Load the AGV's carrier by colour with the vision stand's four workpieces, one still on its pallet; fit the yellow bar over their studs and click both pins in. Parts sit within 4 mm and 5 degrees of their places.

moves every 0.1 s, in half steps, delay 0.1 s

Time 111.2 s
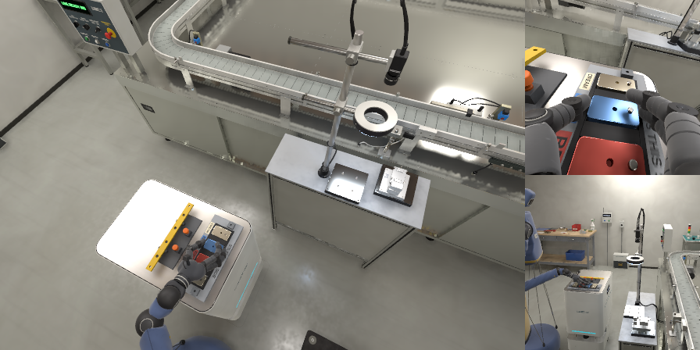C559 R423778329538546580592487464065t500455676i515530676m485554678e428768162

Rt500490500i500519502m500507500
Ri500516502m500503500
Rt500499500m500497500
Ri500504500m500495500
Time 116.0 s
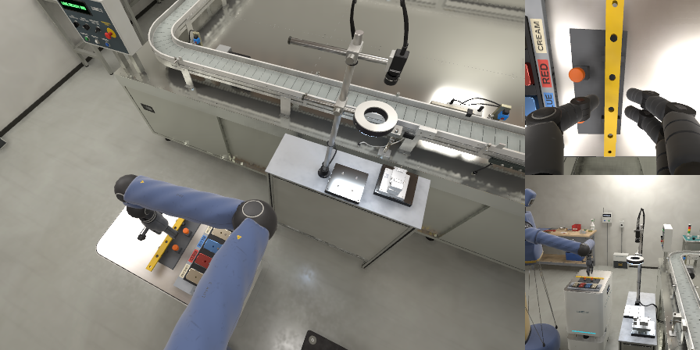C559 R376767343499600500410499544040t500468676i515530678m485531678e481665313

R501498498
R500498498500500500500
hold
R498510499500498500500e500492502
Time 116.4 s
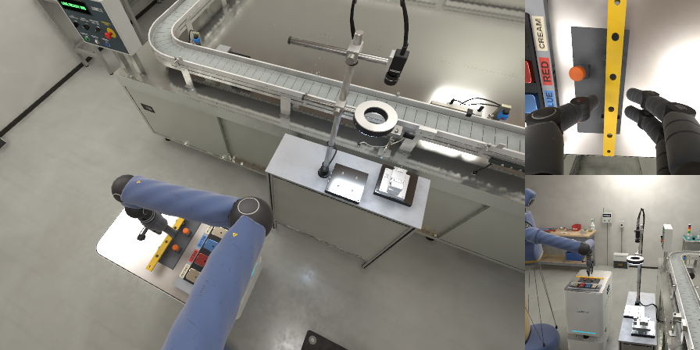C559 R376767343500600500410500543040t500468676i515530678m485531678e478663314

R502526500e499478506
R502530501498498500500e501476506
R500526500e496476507
R500526498e494476508
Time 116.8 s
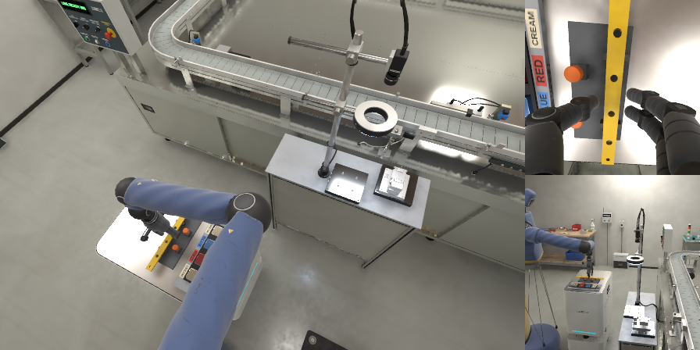C559 R377773343500600499409500542040t500468676i515530678m485531678e477659315

R498522499e495484505
R498514499e502498500
Re502500500
hold
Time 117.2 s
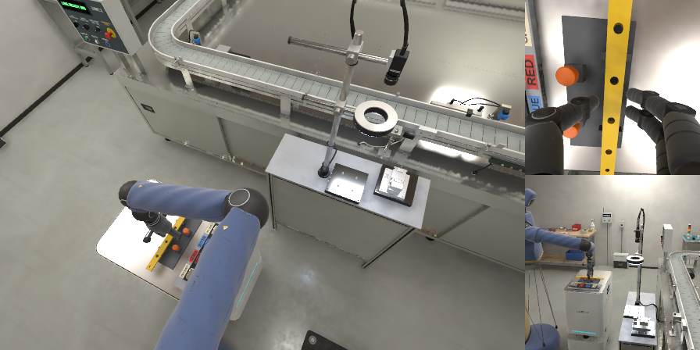C559 R377777343500600499409500542040t500468676i515530678m485531678e475656317

hold
Rt500502500i500498500m500497500
Rt500511500i500489500m500488500
Rt500512500i500488500m500487500
Rt500512500i500488500m500489500
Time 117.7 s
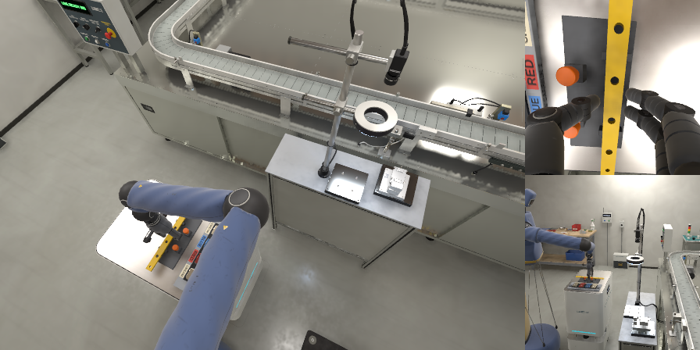C559 R377777343500600499409500542033t500471677i515527678m485527678e476656317

R500498498t500503498i500498498m500497498
Rt500511494i500492496m500491495
Rt500520490i500485493m500484492
Rt500522490i500484494m500483493
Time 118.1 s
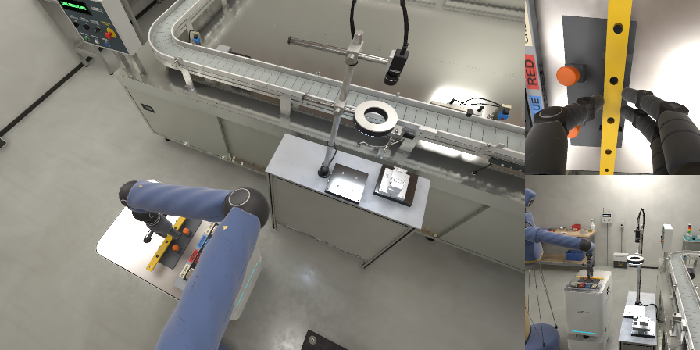C559 R377777343500600499409500542023t500476676i515523678m485522678e476656317

Rt500522491i500483494m500482494
hold
hold
R497472497e498456509
R499446496e504434509
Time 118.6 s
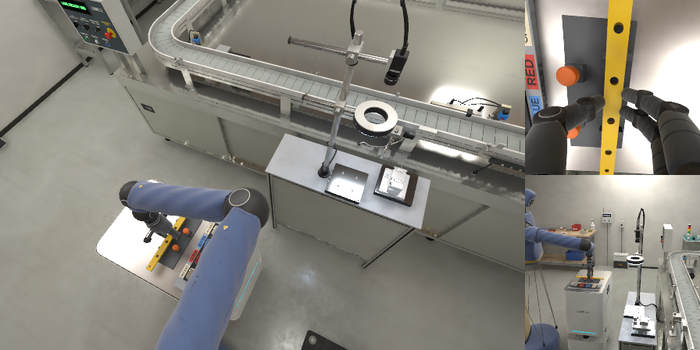C559 R377777343500600499409500542022t500477676i515522677m485522678e476656317

R509434494e514430505
R525442484500500500500e528428497
R551462473e548442486
R573484462e570472473
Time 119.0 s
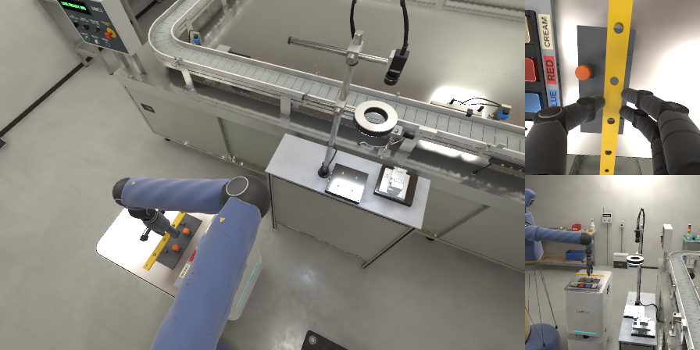C559 R380766342500600500409500542022t500477676i515522677m485522678e478640318

R582498457e580494464
R583498459e581496460
R582498457e582500455
R578498458e577496454
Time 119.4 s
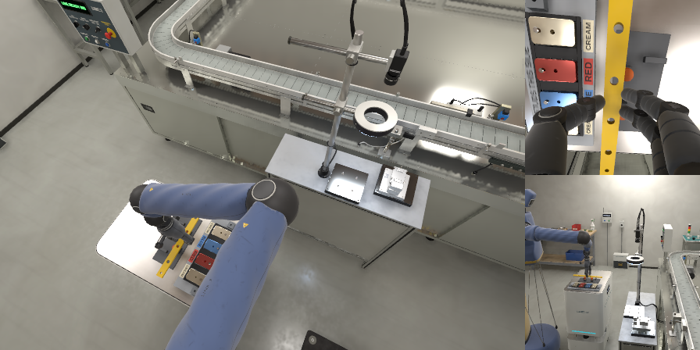C559 R398764334500600500409499542022t500477676i515522677m485522678e495636311

R574506459
R567510463
R560516469
R555522470
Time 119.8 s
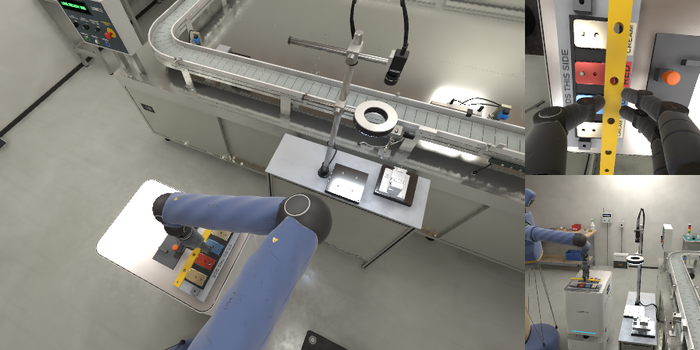C559 R415766325500600500409499542022t500477676i515522677m485522678e511636301

R547526474e545512464
R540524478e534508471
R522510488
hold
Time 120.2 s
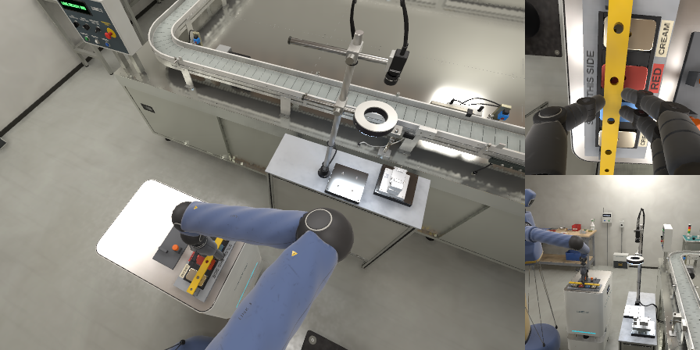C559 R427772320500600500409500542022t500477676i515522677m485522678e521638294

hold
hold
R498498499
R498500499
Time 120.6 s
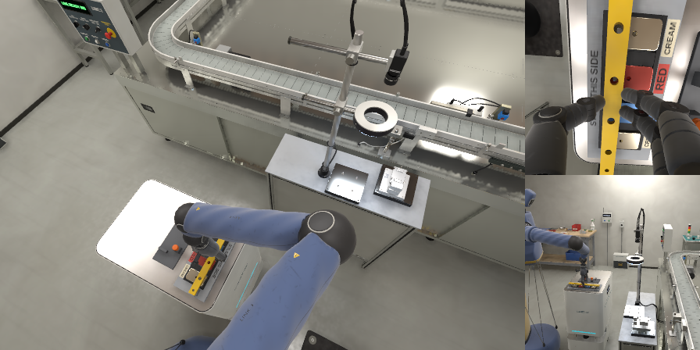C559 R427772320500600500409500542022t500477676i515522677m485522678e521638293

R496504499
R496506499
R496506499
R496506499
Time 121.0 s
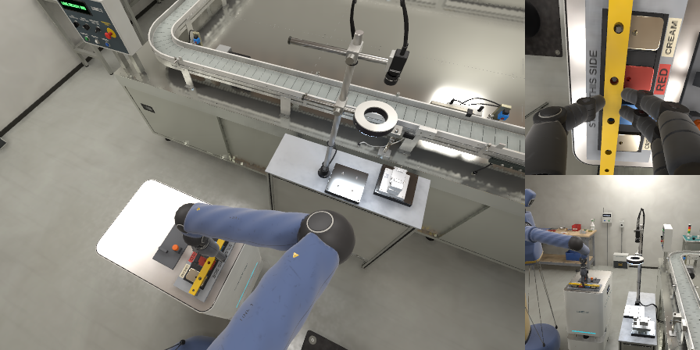C559 R427774320500600500409500542022t500477676i515522677m485522678e521640293

R496506499
R498506499
R500506498
R498496499
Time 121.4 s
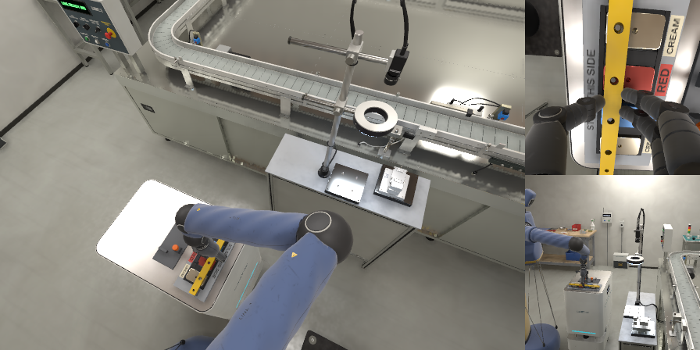C559 R427776320500600500409500542022t500477676i515522677m485521678e520641294

hold
hold
hold
R499496496
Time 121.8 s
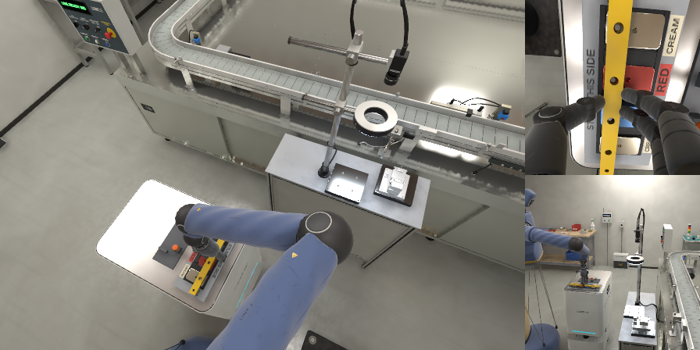C559 R427776320500600500409500542022t500477676i515522677m485521678e520641294

hold
R498498499t500514495i500489496m500488496
R498498499t500503499i500497499m500497499
Rt500499500i500501500m500501500
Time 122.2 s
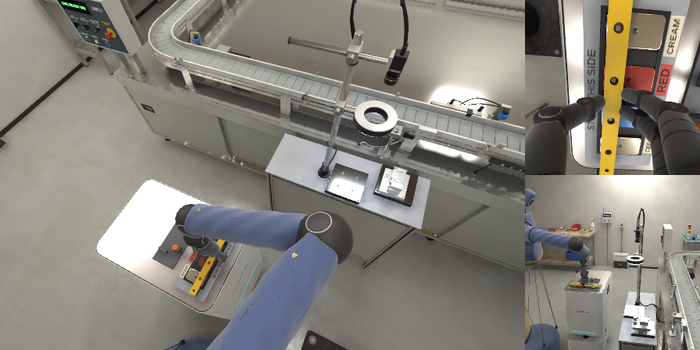C559 R427776320500600500409500542022t500477676i515522677m485521678e520641294

Rt500498500i500503500m500503500
Rt500498499i500504500m500504500
Rt500497500i500504500m500504500
Rt500498500m500503500
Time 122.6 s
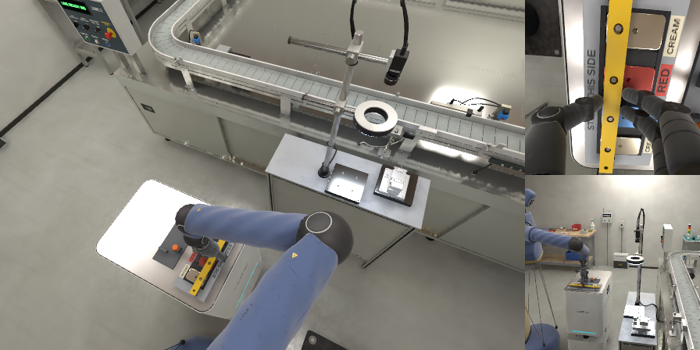C559 R427776320500600500409500542027t500474676i515525678m485524678e520641294

Rm500503500
Rm500501500
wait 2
R498474499
R494454501
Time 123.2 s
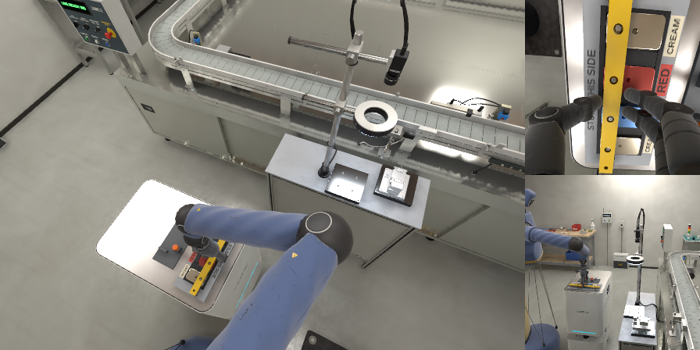C559 R427776320500600500409500542031t500473676i515527678m485527678e520641294

R479452513t500499500i500501500m500502500
R460462530t500498500
R443480545e450490541
R435494553t500499501e441500545
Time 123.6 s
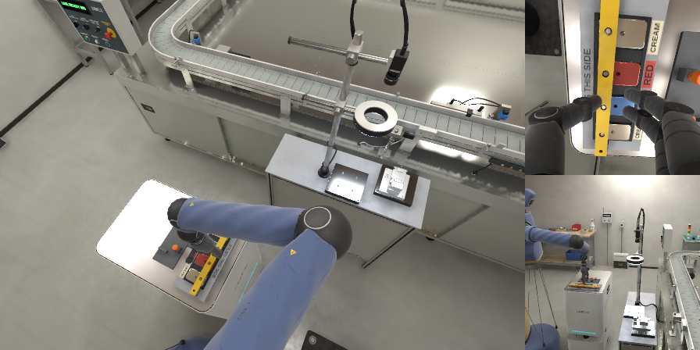C559 R423767324500600500409500542033t500472676i515528678m485528678e518636296

R433498555t500499501e439504544
R435498553e436502542
R436498551
R437498552
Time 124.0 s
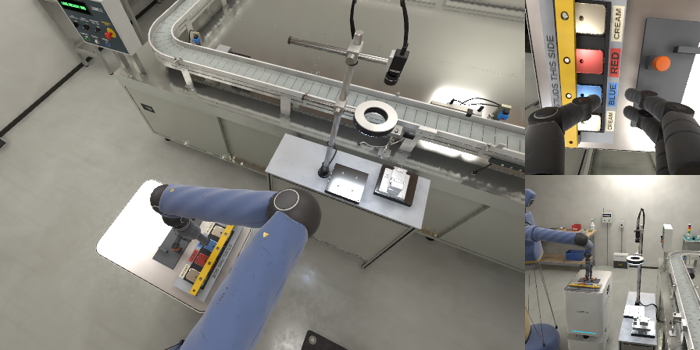C559 R408767336500600499409500542035t500470677i515528678m485529678e503636307

R445500544
R456500531
R475498516
hold
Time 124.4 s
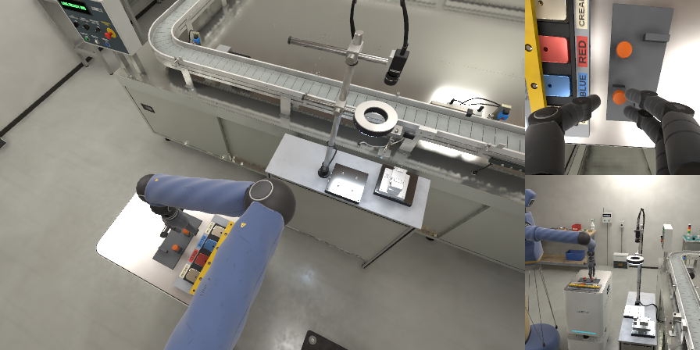C559 R396767345500600499409500542035t500470677i515528678m485529678e490637313

hold
hold
R498512499502500500500
R497528497
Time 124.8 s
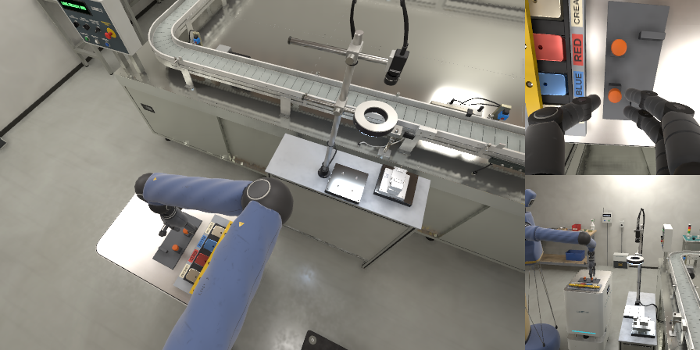C559 R396767346500600500409500542035t500470677i515528678m485529678e490638313

R497530497
R498522499e496510501
R500512498e498504500
R500502498
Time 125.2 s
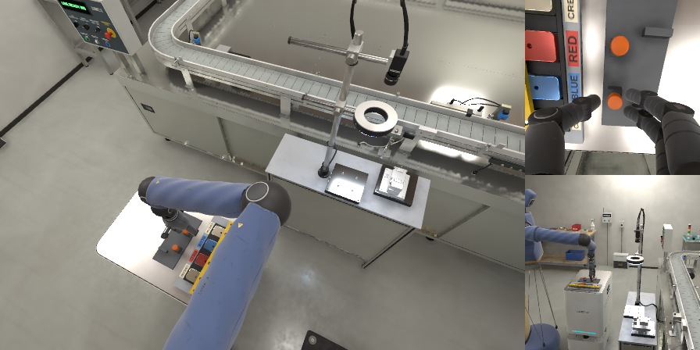C559 R395773346500600500409500542035t500470677i515528678m485529678e489641314

hold
hold
Rt500509500i500493500m500492500
Rt500512500i500489500m500489500
